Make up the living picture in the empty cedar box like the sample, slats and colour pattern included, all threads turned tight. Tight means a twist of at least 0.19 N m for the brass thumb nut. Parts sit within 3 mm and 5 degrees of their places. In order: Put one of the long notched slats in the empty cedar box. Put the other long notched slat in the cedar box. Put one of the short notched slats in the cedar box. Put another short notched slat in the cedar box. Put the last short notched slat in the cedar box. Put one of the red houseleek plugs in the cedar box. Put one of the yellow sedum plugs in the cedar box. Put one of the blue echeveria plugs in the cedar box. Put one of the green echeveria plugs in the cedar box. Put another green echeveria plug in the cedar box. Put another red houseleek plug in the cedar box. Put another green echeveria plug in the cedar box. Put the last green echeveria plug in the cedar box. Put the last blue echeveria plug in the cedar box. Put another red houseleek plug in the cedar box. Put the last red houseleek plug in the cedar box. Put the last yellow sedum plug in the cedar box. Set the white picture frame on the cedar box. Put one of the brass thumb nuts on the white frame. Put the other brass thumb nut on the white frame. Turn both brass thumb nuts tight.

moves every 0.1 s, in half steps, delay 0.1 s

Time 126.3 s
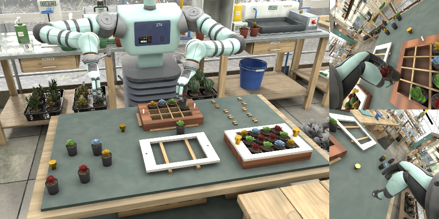C529 R432632522500600500520500402051t513508604i518571605m503571605e364588586 L515641527501600499547500588032t513485605i518441605m503441606e585606594

L419520547502514502500
L449542531
L476544516500504500500t500492499i499504499
L495532507t500493499i499503499m500503499
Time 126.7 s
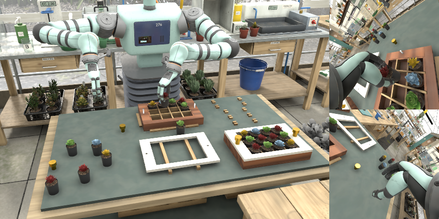C529 R432632522500600500520500402051t513508604i518571605m503571605e364588586 L500647535500600500554500584032t513486605i518441605m503441606e578610591

L502514502
L502502502
hold
hold
hold
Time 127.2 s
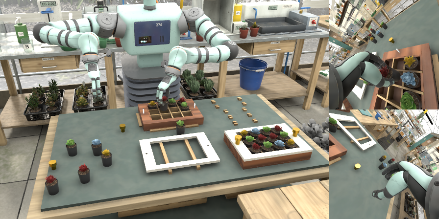C529 R432632522500600500520500402051t513508604i518571605m503571605e364588586 L499651536500600500555500584032t513486605i517440605m503441606e577613591

hold
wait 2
L504510501
L504526501
L502534502500500502500
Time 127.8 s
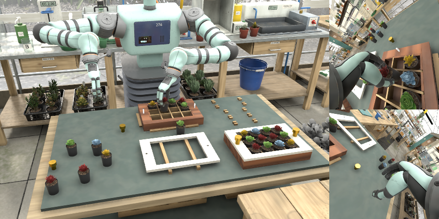C529 R432632522500600500520500402051t513508604i518571605m503571605e364588586 L499652535500600500555500584032t513486605i517440605m503441606e577613591

L502534502
L502526502
L502514502
hold
